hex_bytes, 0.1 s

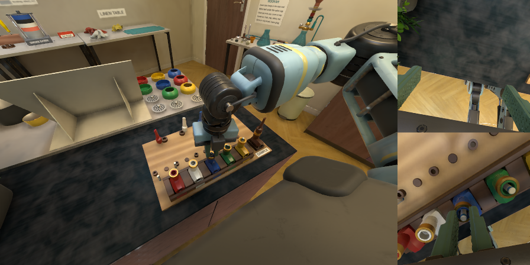R 42 357 236, 0 100 1, 99 0 15, 16. L -375 205 40, 0 100 0, 88 0 48, 110. Base. Head -29 48. Camera 467, 0 74 67, 100 0 0

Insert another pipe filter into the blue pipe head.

800800800800800800D25800800800800800800000800800800800800
